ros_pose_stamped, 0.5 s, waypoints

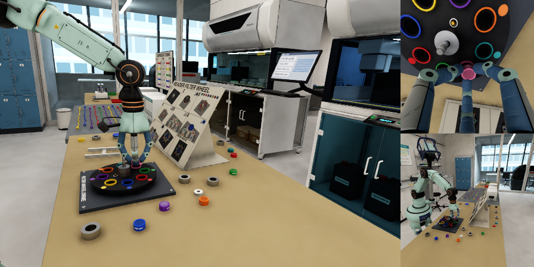R 549 58 55, 1 1 -100, -19 98 0, 19, tips 0 -15 146, 17 10 146, -15 8 146. Base. Camera 705 -611 328, 5 96 -27, 100 -4 4
pose: {position: {x: 0.5492, y: 0.0578, z: 0.0547}, orientation: {x: -0.097, y: 0.995, z: 0.002, w: 0.005}}
gripper: {position: 0.0186}
thumb: {thumb_x: 0.0000, thumb_y: -0.0153, thumb_z: 0.1463}
index: {index_x: 0.0167, index_y: 0.0097, index_z: 0.1459}
middle: {middle_x: -0.0151, middle_y: 0.0085, middle_z: 0.1463}
base: {forward: 0.0000, left: 0.0000, turn_left: 0.000}

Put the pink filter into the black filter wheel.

pose: {position: {x: 0.5514, y: 0.0551, z: 0.0482}, orientation: {x: -0.097, y: 0.995, z: 0.002, w: 0.005}}
gripper: {position: 0.0037}
thumb: {thumb_x: 0.0000, thumb_y: -0.0052, thumb_z: 0.1417}
index: {index_x: 0.0036, index_y: 0.0021, index_z: 0.1395}
middle: {middle_x: -0.0016, middle_y: 0.0003, middle_z: 0.1388}
